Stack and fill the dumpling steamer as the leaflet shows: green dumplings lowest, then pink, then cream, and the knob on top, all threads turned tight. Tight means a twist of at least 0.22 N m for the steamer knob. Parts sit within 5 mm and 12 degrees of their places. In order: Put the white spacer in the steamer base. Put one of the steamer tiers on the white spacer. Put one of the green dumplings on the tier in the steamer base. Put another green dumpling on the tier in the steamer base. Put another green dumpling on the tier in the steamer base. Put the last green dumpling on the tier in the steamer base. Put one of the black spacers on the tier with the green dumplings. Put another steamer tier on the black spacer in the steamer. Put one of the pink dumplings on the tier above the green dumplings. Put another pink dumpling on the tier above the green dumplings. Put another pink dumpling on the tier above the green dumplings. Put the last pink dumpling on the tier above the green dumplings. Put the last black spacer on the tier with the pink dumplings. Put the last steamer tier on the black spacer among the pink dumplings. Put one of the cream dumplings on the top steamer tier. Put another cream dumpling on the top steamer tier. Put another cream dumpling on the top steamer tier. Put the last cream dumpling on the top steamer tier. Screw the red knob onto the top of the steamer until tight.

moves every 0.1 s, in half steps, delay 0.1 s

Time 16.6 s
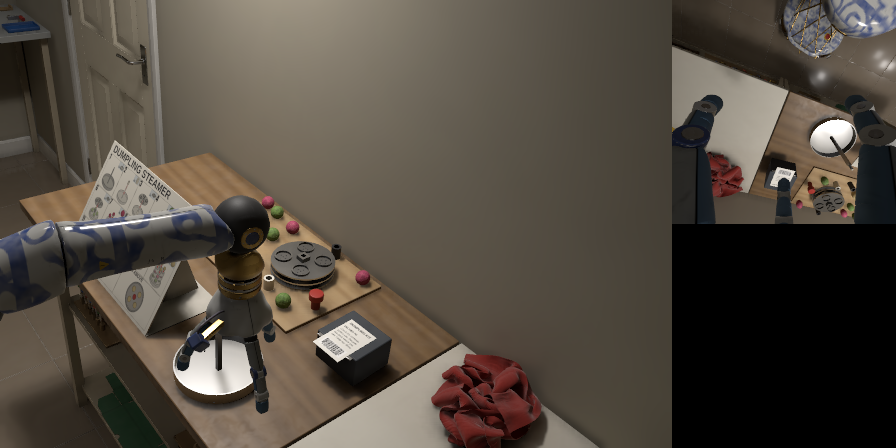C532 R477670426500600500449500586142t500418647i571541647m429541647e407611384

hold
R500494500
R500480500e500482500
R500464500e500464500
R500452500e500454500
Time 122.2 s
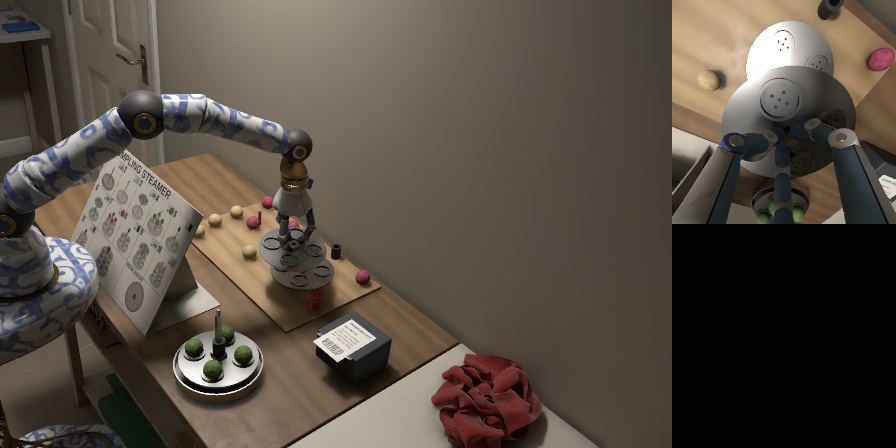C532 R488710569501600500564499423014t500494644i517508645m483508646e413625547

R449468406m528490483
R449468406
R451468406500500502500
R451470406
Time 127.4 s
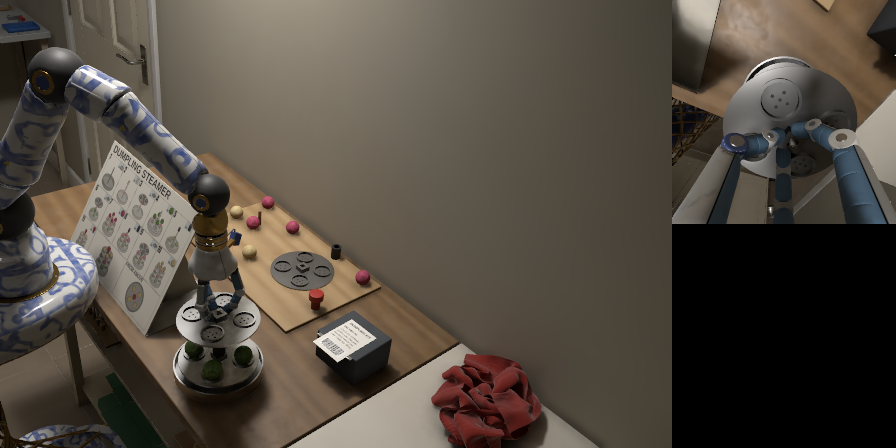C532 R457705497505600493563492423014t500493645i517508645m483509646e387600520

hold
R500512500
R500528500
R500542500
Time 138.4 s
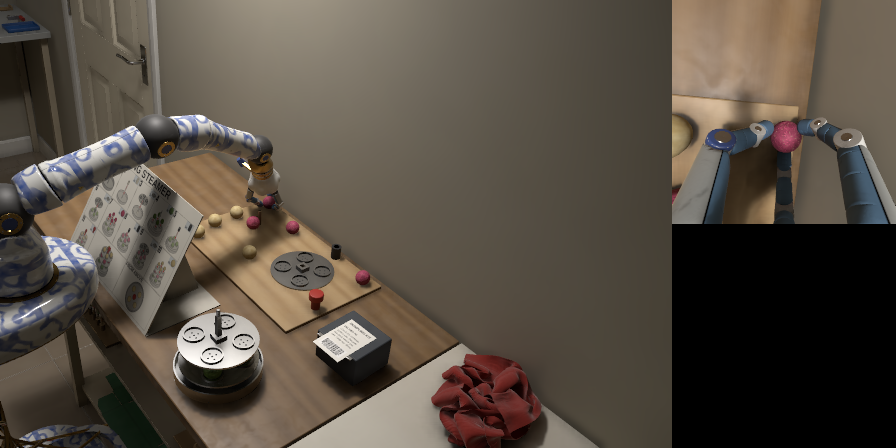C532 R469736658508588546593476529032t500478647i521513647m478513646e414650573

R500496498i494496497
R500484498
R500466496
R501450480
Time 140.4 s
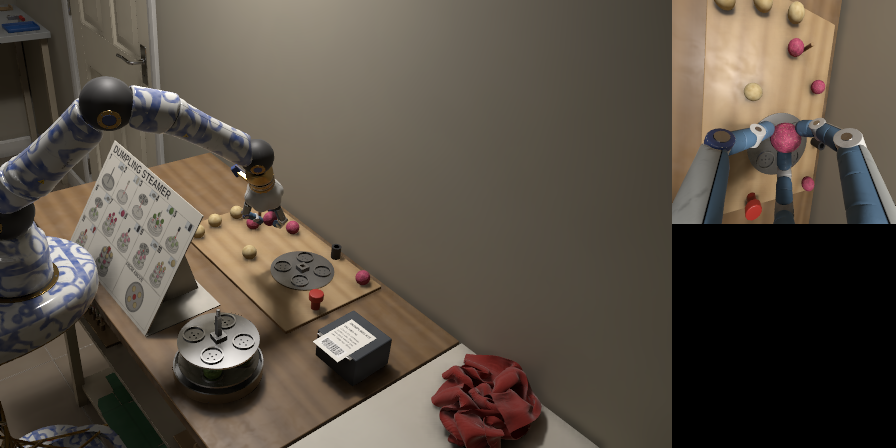C532 R475704584509588547593476528030t500479646i520512646m479512646e404612523

R488474397
R482472398
R480474398
R480474398i496496498
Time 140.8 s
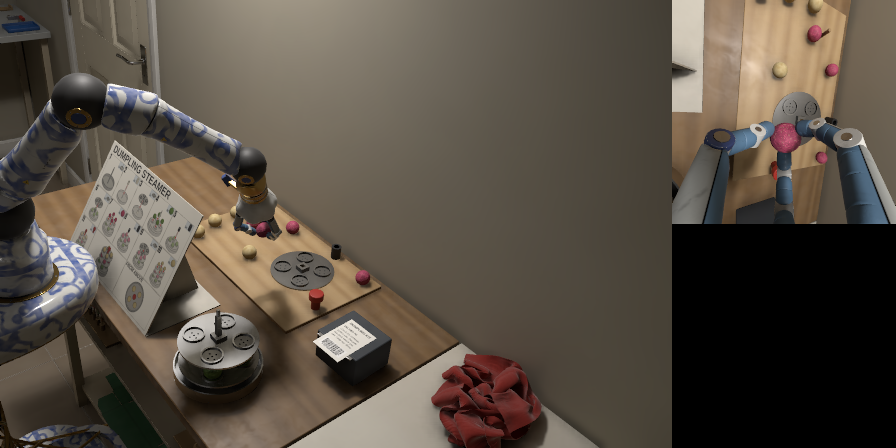C532 R472698563509588546593476529030t500479646i520512646m479512646e397607512

R478474398
R478474398
R475474400
R476476398
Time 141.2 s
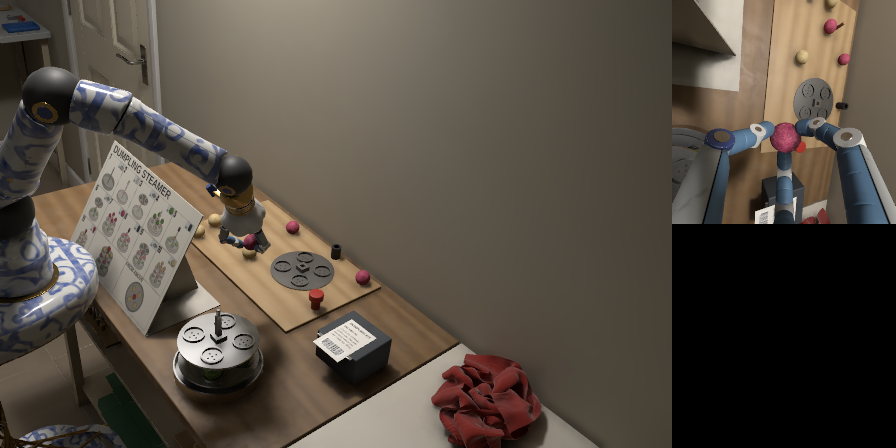C532 R468693541509588546593476528030t500479646i521511646m479512646e389603506

R478482398
R478498398
R479520402
R482544420
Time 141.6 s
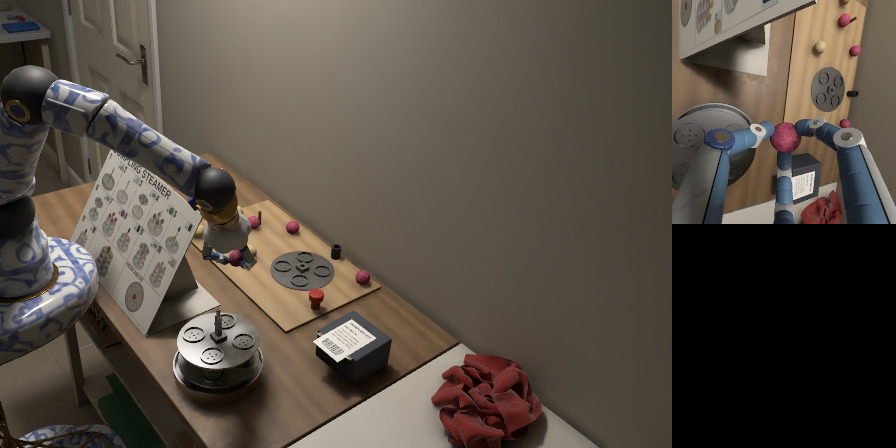C532 R462690517509588546593476529030t500479646i521511646m479512646e383602498

R488566449t500503499i497499500m502497499
R494572473e519526465
R497560490t500504499i496498499m503497498
R498536496t500505498i495497498m505497498
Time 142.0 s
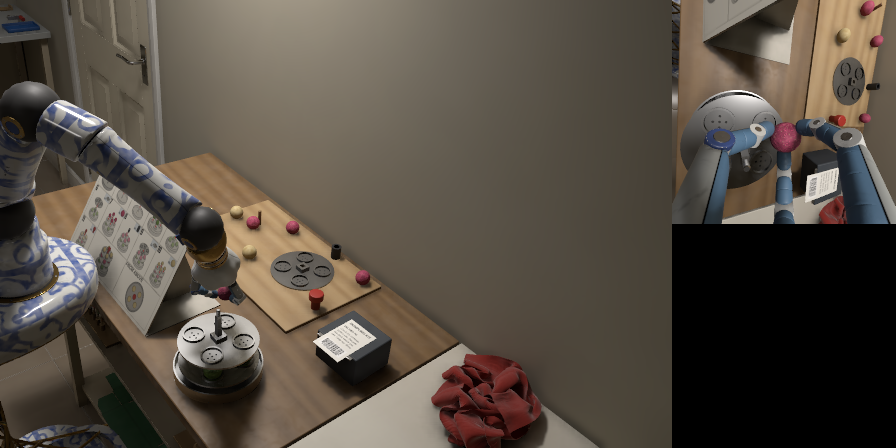C532 R460702507508588547593476529031t500479646i521512647m479512646e386606493

R500514500
hold
hold
Ri495496498
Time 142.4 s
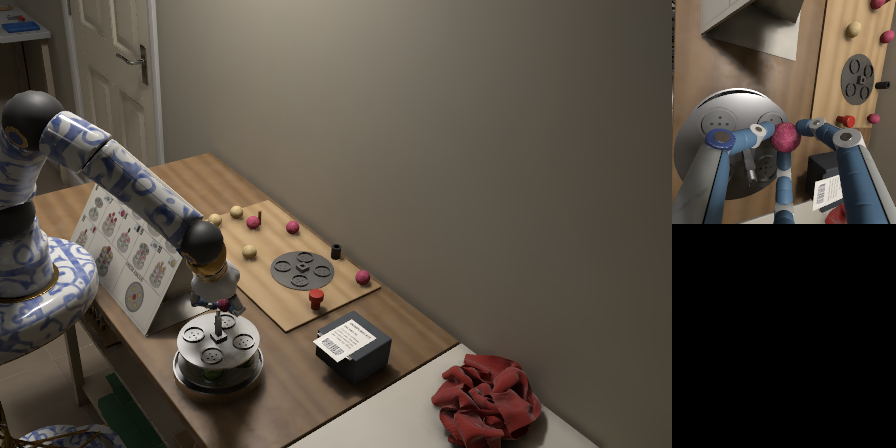C532 R460707507508588546593476529030t500479646i521512646m479512646e387608491

R498510500
R496530500
R496542498
R498540498
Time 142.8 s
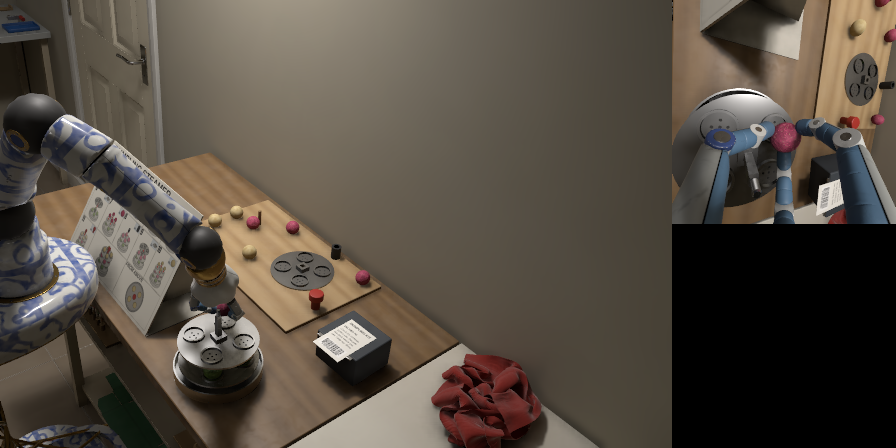C532 R459712507508588546593476529030t500479646i521511646m479512646e389610489

R498526500
R498512500
hold
R500500500
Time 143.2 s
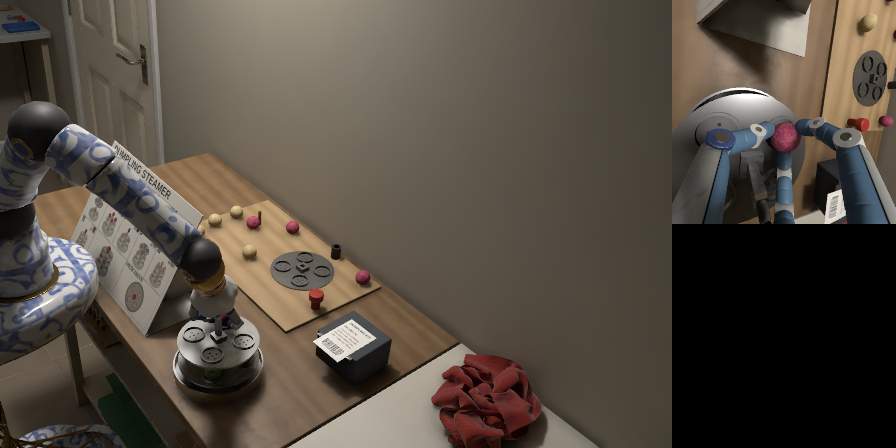C532 R459716507508588546593476529030t500479646i521511646m479512646e390611488

Rt500502499i496498498m502498499
Rt500501499i498499499m501499499
R500498500t500501500i500500501m501500500
Rt500499500i501501500m499501500
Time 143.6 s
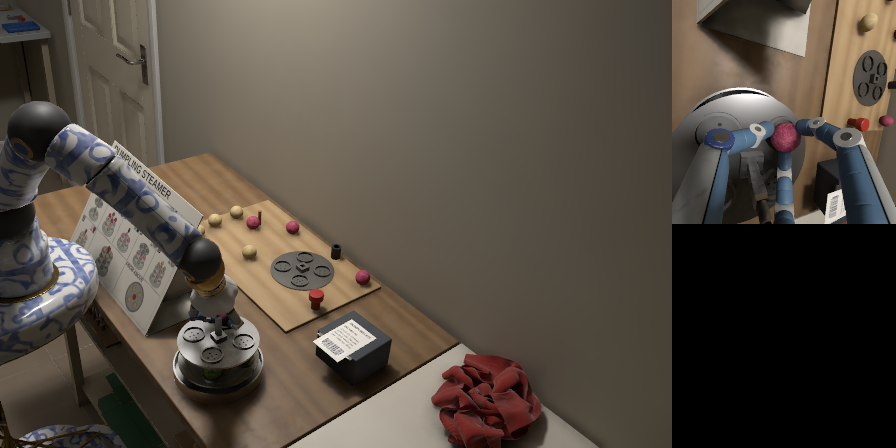C532 R459716507508588546593476529031t500478646i522511647m479513646e390611488

Rt500499500i501501500m499501500
Rt500498500i502501499m498501500
Rt500497500i503501500m497501500
Rt500491500i506504500m491504501
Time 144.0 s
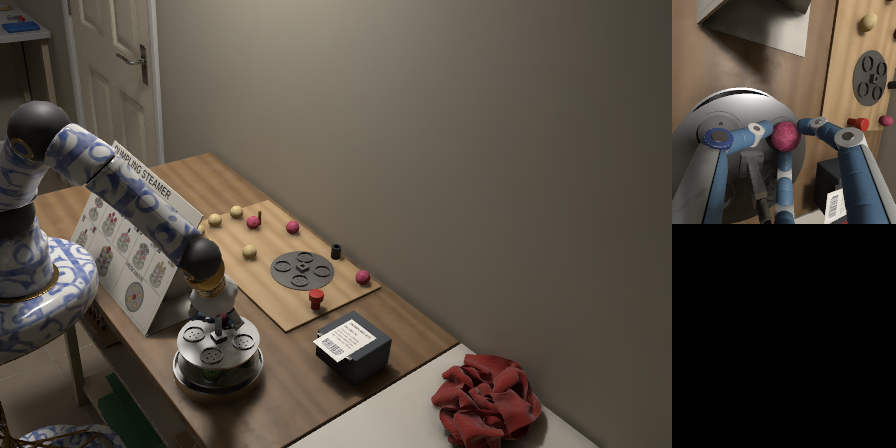C532 R459715506508588546593476529035t500477646i523512646m478514646e390611488

Rt500491500m490505501
Rm489505501
Rm497501500
R500488500m502499500
